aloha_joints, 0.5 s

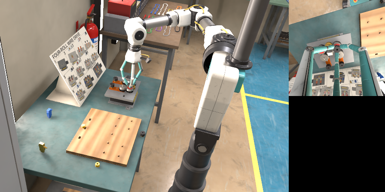R joints 92 73 -101 112 -94 81 168, 419 -315 121, 1 0 -100, 62 79 0, 19, tips 0 -16 199, 15 8 199, -13 7 199. Torso joints 433. Camera 86 879 918, 17 -80 -57, -95 -29 12
[1.605, 1.266, -1.755, 1.959, -1.634, 1.418, 2.933, 0.11, 0.000, -0.016, 0.199, 0.015, 0.008, 0.199, -0.013, 0.007, 0.199, 0.433]

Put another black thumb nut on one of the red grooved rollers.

[1.628, 1.263, -1.782, 1.959, -1.628, 1.415, 2.077, 0.16, 0.000, -0.020, 0.199, 0.019, 0.011, 0.199, -0.017, 0.010, 0.200, 0.432]
